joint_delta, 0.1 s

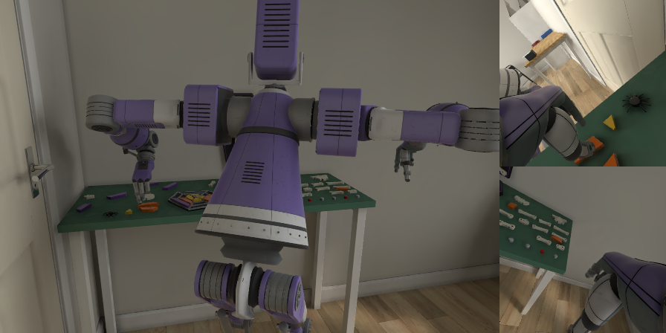R joints 115 113 -90 129 84 -50 8, 360 -406 161, 0 0 -100, 98 17 0, 72, tips 15 -12 123, 15 106 124, 6 44 74, -10 40 66. L joints 111 116 -109 114 95 -99 -160, 117 490 53, 1 0 -100, 92 39 1, 17, tips 15 -25 125, 16 -69 125, 6 -44 74, -10 -40 66. Torso joints 405. Base. Camera -866 -209 469, 93 27 -25, 28 -96 1

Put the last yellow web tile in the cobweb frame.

R500499500499500500500499t500500500i500500500m500500500r500500500 L496513489437528514499501t500500500i500500500m500500500r500500500 B500500500
